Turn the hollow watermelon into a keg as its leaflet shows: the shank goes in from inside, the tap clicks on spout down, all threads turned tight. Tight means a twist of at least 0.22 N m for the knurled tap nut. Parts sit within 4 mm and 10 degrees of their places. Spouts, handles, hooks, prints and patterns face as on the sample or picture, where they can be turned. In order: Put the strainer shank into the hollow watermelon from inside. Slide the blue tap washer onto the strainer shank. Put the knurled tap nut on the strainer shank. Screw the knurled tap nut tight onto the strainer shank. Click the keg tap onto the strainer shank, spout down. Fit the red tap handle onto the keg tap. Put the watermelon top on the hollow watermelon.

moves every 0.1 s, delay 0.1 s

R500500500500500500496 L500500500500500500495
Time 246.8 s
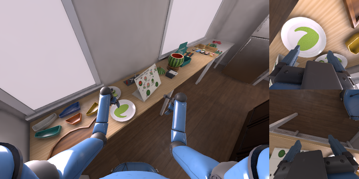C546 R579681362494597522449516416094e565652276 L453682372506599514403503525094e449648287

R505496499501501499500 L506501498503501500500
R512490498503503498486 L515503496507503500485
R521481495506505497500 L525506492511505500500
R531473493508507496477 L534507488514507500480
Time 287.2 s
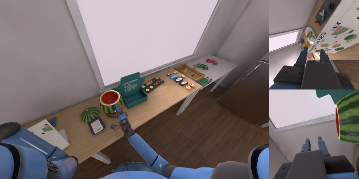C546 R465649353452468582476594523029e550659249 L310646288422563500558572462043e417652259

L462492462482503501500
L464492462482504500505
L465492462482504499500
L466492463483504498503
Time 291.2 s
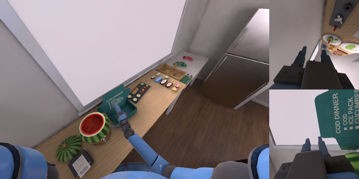C546 R465649353452468582476594523029e549659249 L275638251424560475552532421051e391638254

R500504500e500504500 L500504500e500504500
R501509498e500511500 L501509498e500511500
R501516498e500518500 L501516498e500518500
R500522500e500521500 L500522499e501521500
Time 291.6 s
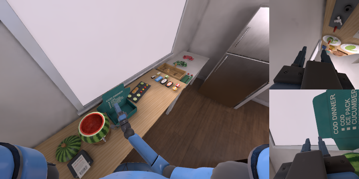C546 R465650353452468582476594523029e550659249 L275639251424560475552531420051e391638253

R500527501e499521501 L500527501e502523500
R500525501e500520500 L500525501e501522500
R500520501e500520500 L500520501e500520500
R500519500e500520500 L500518500e500519500
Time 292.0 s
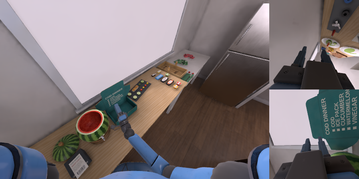C546 R465651352452468582476594523029e550658249 L275640251424560475552531420051e392637253

R501519499e500520500 L500518499e500520500
R501519499e500520500 L500519499e500520500
R500519500e500520500 L500519500e500520500
R500519500e500520500 L500519500e500520500
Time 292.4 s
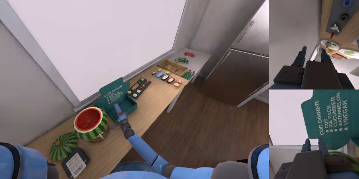C546 R465651353452468582476594523029e549658249 L275640251424560475552532420051e391637254

R500517500e500520500 L500517500e499519500
R500513500e501520499 L500513500e498518500
R500506500
hold
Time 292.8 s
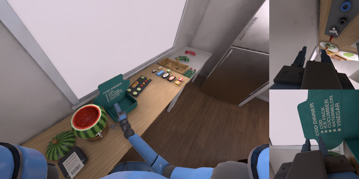C546 R465650353452468582476594523029e550659249 L275639251424560475552532420051e391638253

hold
hold
hold
L502512499500500497500
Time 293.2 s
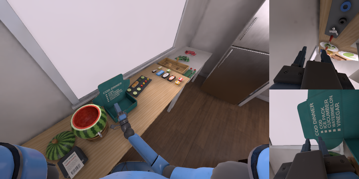C546 R465649353452468582476594523029e550659249 L275638251424560475552532420051e391638254

L503525499499500494500
L505538498498500491500
L507548498498500489500
L509554497498500487500
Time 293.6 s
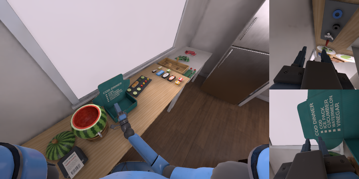C546 R465649353452468582476594523029e550659249 L277651250431567473555524420051e391638253

L510555497497500485500
L512553497497500485500
L513550498498500485500
L511540498498500487500
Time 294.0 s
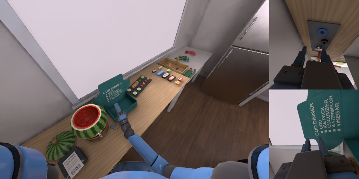C546 R465649353452468582476594523029e550659249 L282676249448580470559508419051e391638253

L509527498498500491500
L505513499
L502503500500500499500
hold
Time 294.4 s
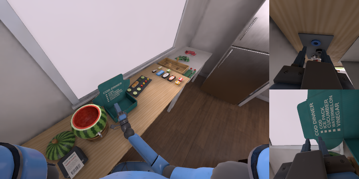C546 R465650353452468582476594523029e550659249 L285686249457584468559500419051e389636254

hold
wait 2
L499500500
hold
L499500500
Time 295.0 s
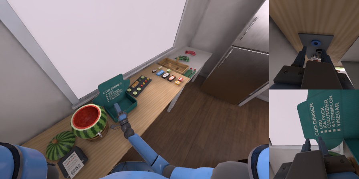C546 R465649353452468582476594523029e550659249 L284686249457585468559500419051e389636254

hold
hold
L499508495
L497516492501500500500
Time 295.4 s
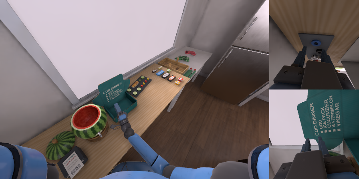C546 R465649353452468582476594523029e550659249 L284686249457585468559500419051e388636254

L494519491
L492517493
L495510496
hold
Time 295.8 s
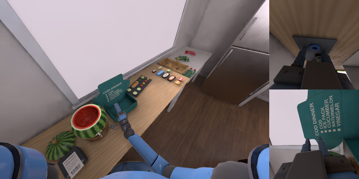C546 R465649353452468582476594523029e550659249 L282694245457585469559500419051e385633252

hold
L500499500500500500478
hold
L500500500
hold
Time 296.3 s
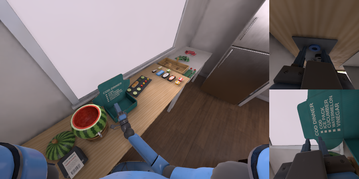C546 R465650353452468582476594523029e549659249 L281694245457585469559500419051e385633252

hold
hold
hold
hold
R497493500501498497496 L500490500
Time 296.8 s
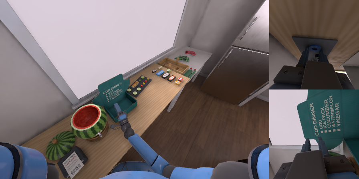C546 R465650353452468582476594523029e550659249 L281694245457585469559500419034e385633252

R493487501502497494494 L503479502501500501500
R493487501502497494500 L513474511503501503500
R493488500502497494489 L525474519505501505500
R489481501503496491500 L534476524507502506500
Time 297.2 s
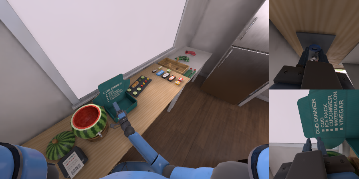C546 R463646353447469579482595525023e550659250 L284687247455585471559504419034e390637252

R484473501505494487494 L540479526508503505500
R480471500506493485500 L542482526508503504500
R477471499507493485500 L542483526508504503500
R475470499507494485500 L542483526508505502500
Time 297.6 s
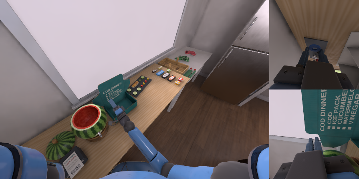C546 R456635353436475573497595530008e547658252 L300677258447583483554518418034e407649252

R475471499507494485500 L542482526507506502500
R473472500507494486500 L543482525507507501500
R472472500508495486503 L543482525507507500500
R470472500508495485503 L544482525506508499500
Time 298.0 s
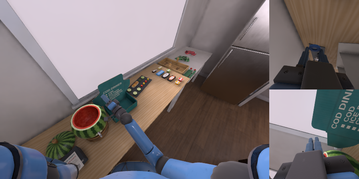C546 R444623353425483564515590541008e540656260 L319669269444582497546529416034e422655251

R468474501507495485503 L544482525506508499500
R465475502507495485496 L543482525506509499500
R465477503507495485500 L544482524505510499500
R472483503505497488500 L544482523505511499500
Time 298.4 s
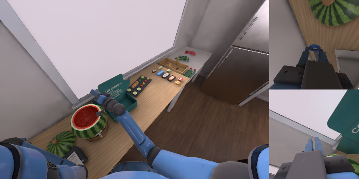C546 R430611354418494557531579553011e528650270 L339661280444582511536536414034e433658249

R480488503503498492500 L542483522505511498500
R490493501501499496500 L534486518503509498500
L524490512502507499500
R501500499500500500500 L512496506
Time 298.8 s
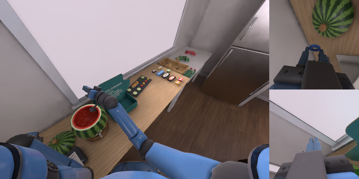C546 R420605355416503554539571558005e520644277 L356653289448582524523541412034e439659248

R500500500 L503499502
hold
hold
hold
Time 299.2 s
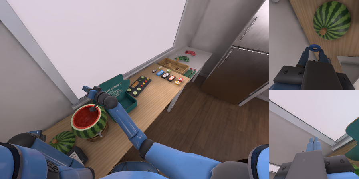C546 R420605355416503554539571558005e520644277 L359652291449582527520542411034e440659248

hold
B496498502
B486493510
R501499498 B473485519
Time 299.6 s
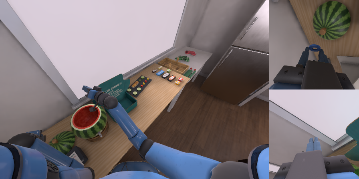C546 R420605355416503554539571558005e520644276 L359652290450582527521542411034e440659247

B461479526
B455476530
B456476530
B463480526
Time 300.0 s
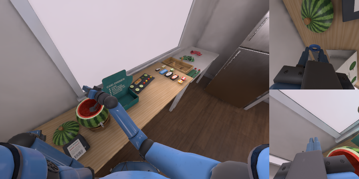C546 R421606355416503554539571558005e520644276 L359652290450582527521541411034e441659247

B475486518
B489494509
B498502510
B497510523
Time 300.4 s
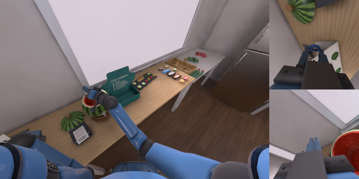C545 R420604356416502554539571558005e519645279 L359651292449582528520543412034e439659250

B491514538
B488514543
B489511535
B493506518
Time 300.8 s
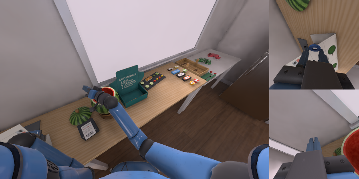C546 R421606355416503554539572558005e520644275 L359652290450582526521541411034e441659246

hold
hold
hold
hold
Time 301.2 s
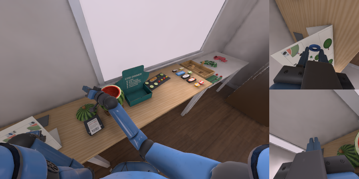C546 R420605355416502554539571558005e520645277 L359652291450582527521542412034e440659248

hold
hold
hold
hold
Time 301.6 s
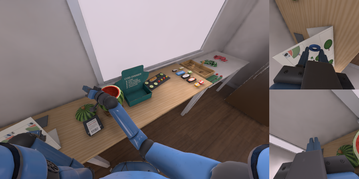C546 R421605355416503554539571558005e521645277 L360652291450582527521542412034e441659248

hold
R492497504499499498500 L508499508501497500500
R479493506499498494500 L516500515503493499500
R466488510498498490500 L526501523506489499500
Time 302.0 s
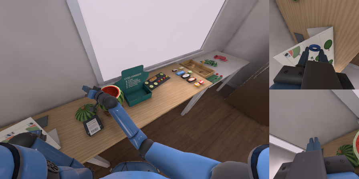C546 R420605355416503554539571558005e518643277 L359652291449582527521542412034e440659247

R460486513496497486500 L534500529508486500500
R463487514494497484500 L540500530509485500500
R471489514494498483500 L543501528510485500500
R480491512495499482500 L546501525511486500500
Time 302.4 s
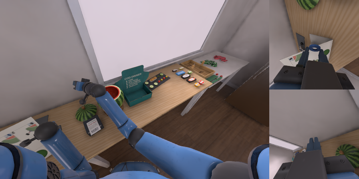C546 R405600361415520550549566557005e505628288 L373652302445580524537550421034e447659245

R489494508495499482500 L547502522512487501500
R498497506494499482500 L548503518513488501500
R505500506495500483500 L550503515514490502500
R508502505496500487500 L551504513515492502500
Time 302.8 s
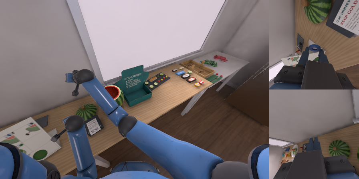C546 R397597366425549545566554552005e494609295 L396653313438574526552564444034e450659238

R510504504497500489500 L551505511515494502500
R517507505497501488500 L551505509515496502500
R526511507496501485500 L552505508516498502500
R534517509496501483500 L552506508517500501500
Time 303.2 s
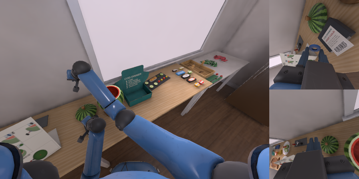C546 R403599368436565542576543549005e492601298 L419655318432564535554577465034e446658230

R540521510496501482500 L552506508518502500500
R544526511495501483500 L552506508518502498500
R546530511495501484500 L551505509518501497500
R547532510495500484500 L549505511517500496500
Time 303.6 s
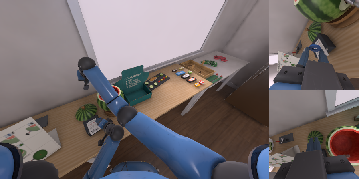C546 R420609373456582538585525545005e495600302 L442657322432551552553584487034e440658231

R546533510495500485500 L545505511516499495500
R544533508495499487500 L535504511512498495500
R540533506495497488500 L524502510508497496500
R530526504496496490500 L518501510507496496500
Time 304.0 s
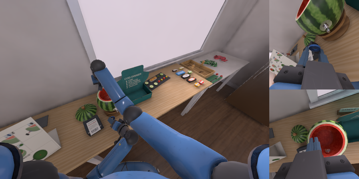C546 R440623377475592531589509545005e501605305 L461659326434542562558581508034e443659239

R519519501496497492500 L518501512507495496500
R511517499496498494500 L520501521508492496500
R506521498495498495500 L523500529508489495500
R505532496491498493500 L519500528506490496500
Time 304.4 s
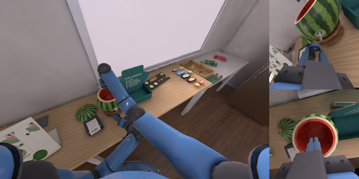C546 R450633378486596524587501549005e505608306 L470659333430538561561576523034e453659247

R505540493487499492500 L512499522504493497500
R507543487485500492500 L505499512502496498500
R510541481486501492500
R510531481490501494500
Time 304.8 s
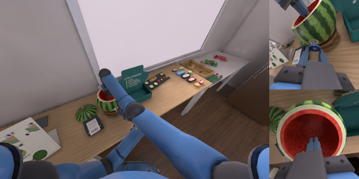C546 R452650374497600505586500550005e503602308 L476659342425538554561571535034e463657257

R509521484494500496500
R506511491497500498500
hold
hold
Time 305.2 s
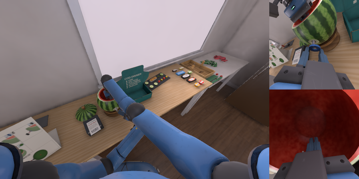C546 R456661368504600494587500550005e504603309 L476659342425538555562570535034e463657257

hold
hold
hold
R499499499
